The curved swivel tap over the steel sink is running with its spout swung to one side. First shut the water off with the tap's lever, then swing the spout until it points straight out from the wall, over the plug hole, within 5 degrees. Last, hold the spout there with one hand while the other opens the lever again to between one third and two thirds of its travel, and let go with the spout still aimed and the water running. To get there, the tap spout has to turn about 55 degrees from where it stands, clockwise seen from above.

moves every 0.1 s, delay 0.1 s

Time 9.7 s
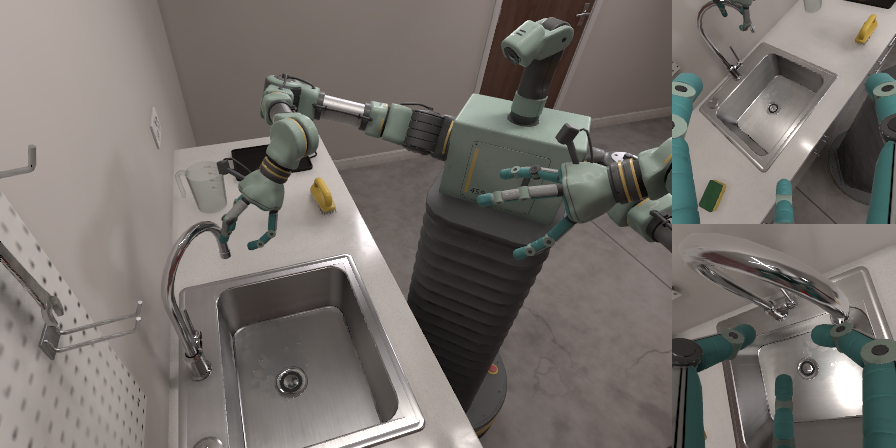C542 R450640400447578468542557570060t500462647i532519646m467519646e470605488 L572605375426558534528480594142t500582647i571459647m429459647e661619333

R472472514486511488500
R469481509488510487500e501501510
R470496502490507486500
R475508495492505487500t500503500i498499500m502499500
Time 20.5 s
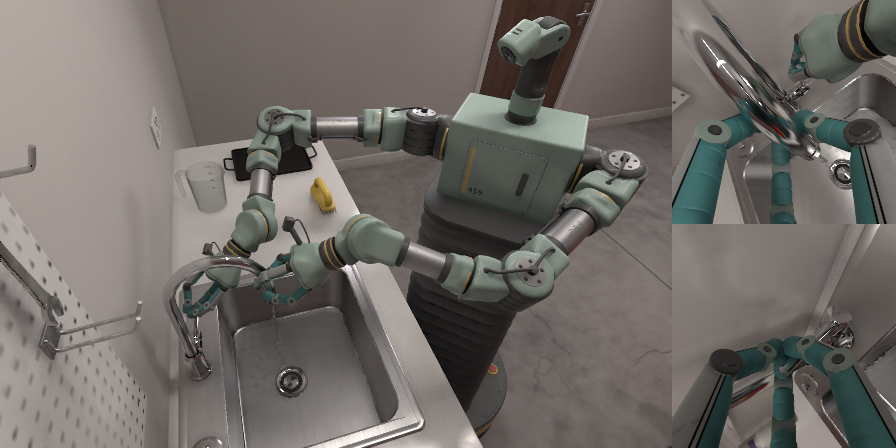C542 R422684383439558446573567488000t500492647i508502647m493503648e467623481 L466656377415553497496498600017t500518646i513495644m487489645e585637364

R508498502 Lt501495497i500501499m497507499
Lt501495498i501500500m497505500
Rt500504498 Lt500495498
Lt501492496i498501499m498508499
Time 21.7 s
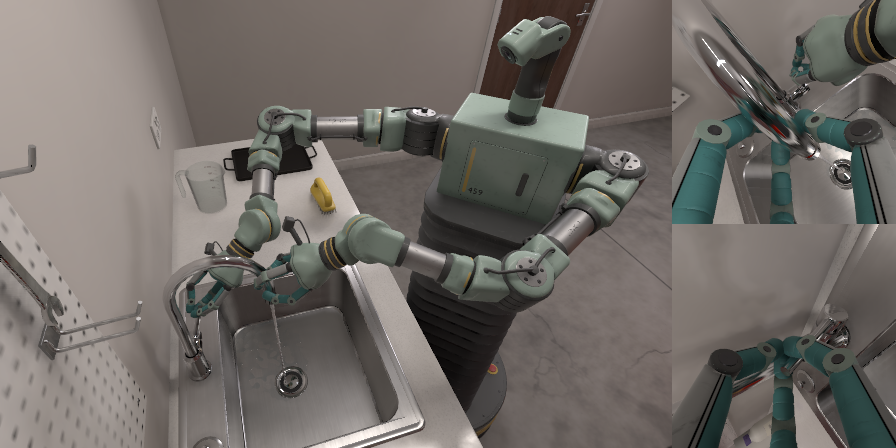C542 R423684383439557445573568490000t500492647i508502647m493504648e467624481 L466656377415553497496498600018t500520646i513494644m487488645e585637364

R503482500500501500500t500503498i494499497m506497497 L506497501t500500499i501500500m498500500
R505477501500501501500t500499498i498501498m502499498 L508495501t500501499i501500500m497500500
R507473503t500494499i503504499m496502499 L512492501500501499500t500507500i507496501m492498501
R508470508499501501500t500487500i510508500m489506500 L518487501500501498500t500517500i517490501m481494501
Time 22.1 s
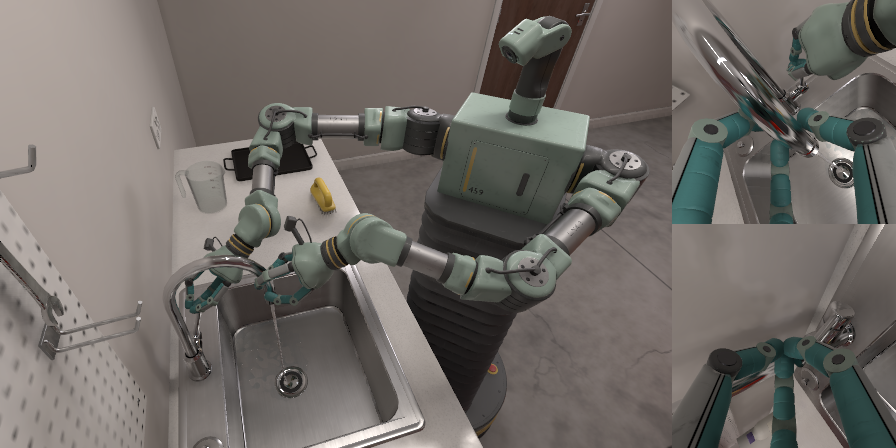C542 R423680383438557446572568489000t500492647i508503647m494504647e467622482 L467656377415553497496498600024t500522646i516492645m485486645e586637364

R507467515499503501500t500493501i506505501m494504500 L527482502t500509500i511493501m490498501
R505467522500504501500t500489500i511506500m489506500 L536478502500500498500t500510500i517490500m489495501
R501468527501505502500t500495500i505503500m494503500 L544476502500500497500t500503500i506496500m496498500
R498469530502505502500t500488500i511506500m488507500 L551475501500501496500t500511500i510494500m489494500
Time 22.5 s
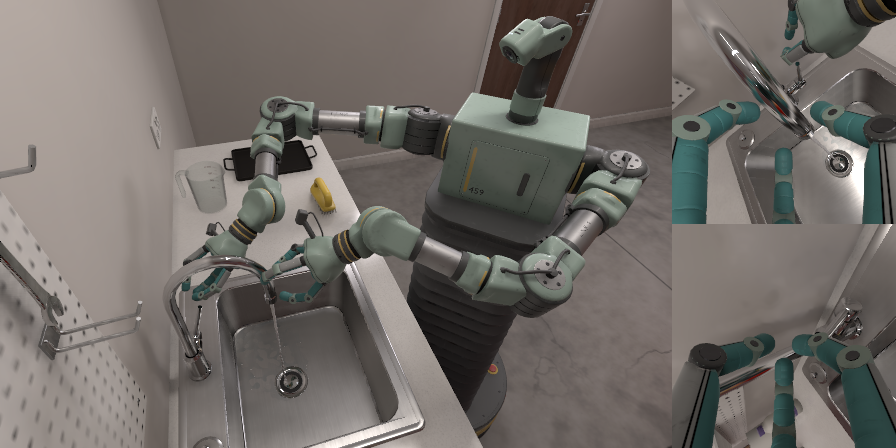C542 R425669388436556448571569487023t500479647i517510647m484509647e468619489 L476650377417555498496498600056t500536647i533482646m470482647e593632356

R496472531502506503500t500496500i505503500m495503500 L554476500t500506500i503498500m493497500
R496476530502506502500t500490500i510505500m490506500 L552478500500501497500t500512500i509494500m488494500
R497481525502505502500t500496500i505502500m495503500 L545482500t500517500i514491500m484491500e526490482
R498485519501504502500t500488500i511506500m489506500 L533487501t500518500i516491500m484491500
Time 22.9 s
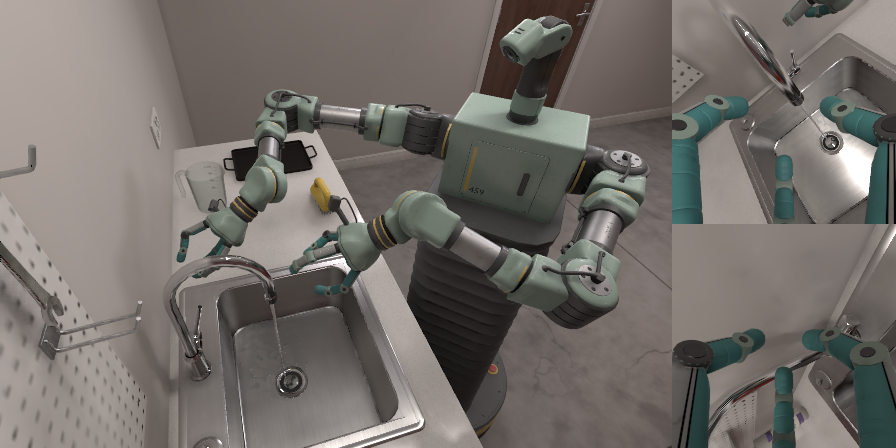C542 R423660399431555453568571484044t500470647i526515647m475515647e469619497 L493643377419558499497498600077t500547647i540477646m459477647e604626347

R499490512t500488500i511507500m488507500 L521492501500500499500
R500495507 Li506497500
L505497500
Rm498501500 Lm499499500
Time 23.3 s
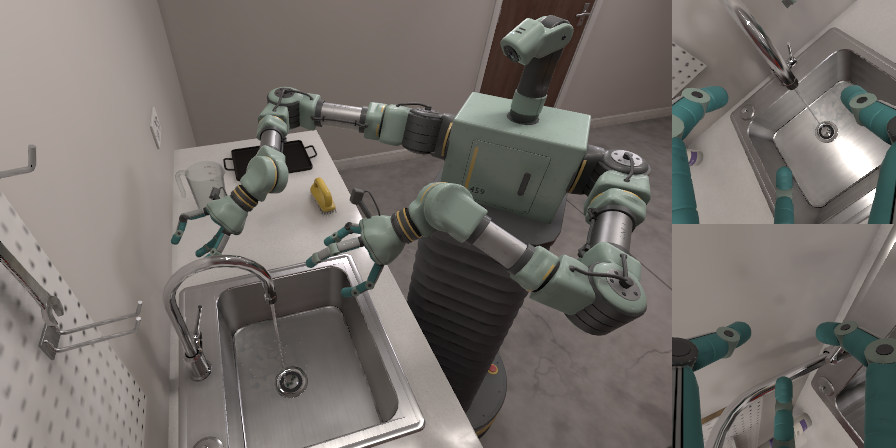C542 R423657403429555455567572482068t500458647i536521647m464521647e470619499 L500640377419559499497498600108t500562647i554469647m446469647e607625346

Ri501500500
hold
hold
L502499501
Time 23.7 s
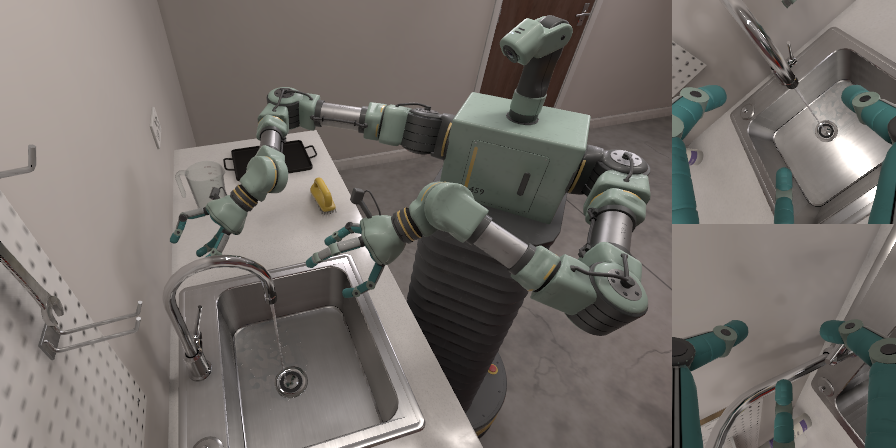C542 R423657403429555455567572482072t500456647i538522647m462522647e470619499 L500640377419559499497498600109t500563647i554469647m446469647e607625345

R501498501 L502499501
R499499501 L503498502
R499500500
hold
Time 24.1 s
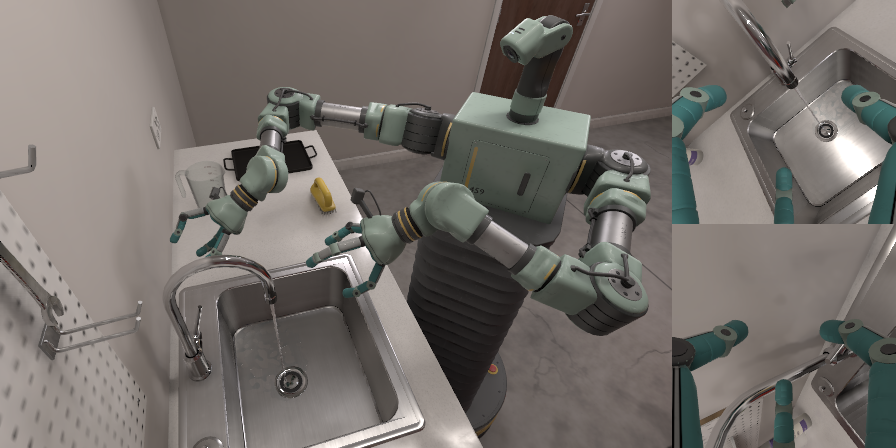C542 R422658403429555455567572482072t500456647i538522647m462522647e470619500 L500640377419559499497498600109t500563647i554469647m446469647e607625345

hold
R502498501
hold
hold
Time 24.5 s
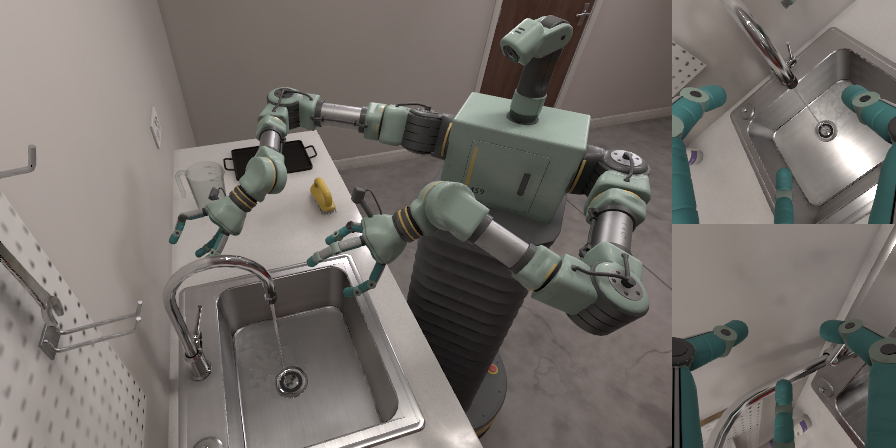C542 R422658403429555455567572482072t500456647i538522647m462522647e470619499 L500640377419559499497498600109t500563647i554469647m446469647e607625345

hold
hold
hold
hold
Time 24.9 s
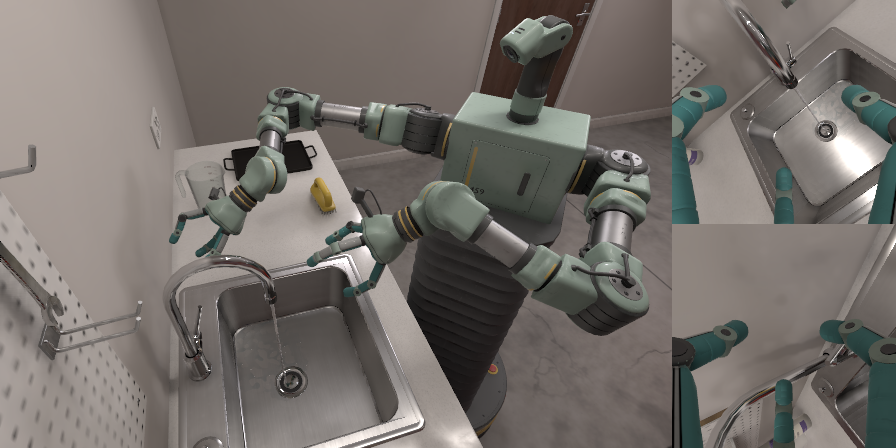C542 R422658403429555455567572482072t500456647i538522647m462522647e470619499 L500640377419559499497498600109t500563647i554469647m446469647e607625345

hold
hold
hold
hold
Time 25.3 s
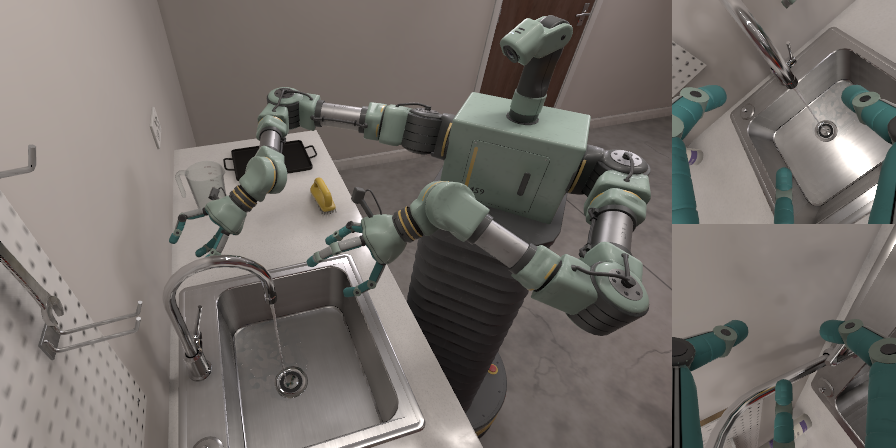C542 R422658403429555455567572482072t500456647i538522647m462522647e470619499 L500640377419559499497498600109t500563647i554469647m446469647e607625345

hold
hold
hold
hold
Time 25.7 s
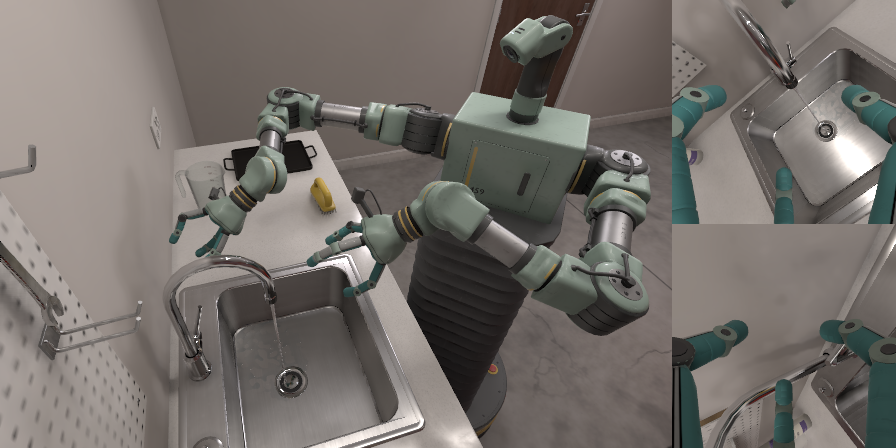C542 R422658403429555455567572482072t500456647i538522647m462522647e470619499 L500640377419559499497498600109t500563647i554469647m446469647e607625345

hold
hold
hold
hold
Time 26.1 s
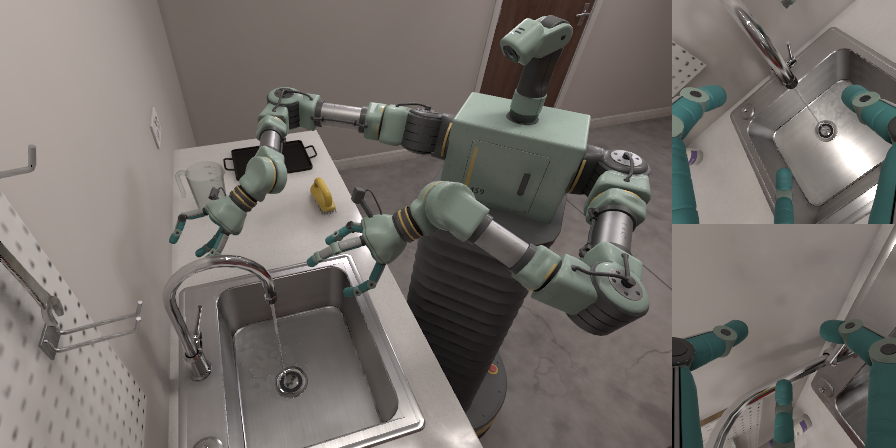C542 R422658403429555455567572482072t500456647i538522647m462522647e470619499 L500640377419559499497498600109t500563647i554469647m446469647e607625345

done
